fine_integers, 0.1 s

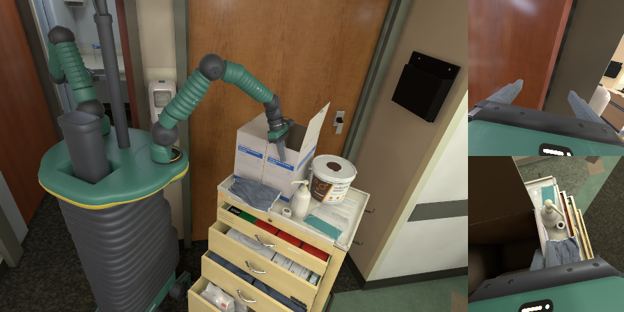R 351 -618 1226, -5 -37 -93, -99 14 0, 3. L 419 426 1397, 89 -46 -8, -46 -89 2, 110. Base. Camera -729 -824 1913, 78 32 -54, 42 -90 7
35126,-61754,122635,18560,-21361,3599,283,41937,42639,139733,20353,-4707,18743,11000,0,0,0

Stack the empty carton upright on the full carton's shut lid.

35135,-61853,123270,18569,-21349,3587,0,41942,42651,139726,20356,-4710,18743,11000,-10,4,0
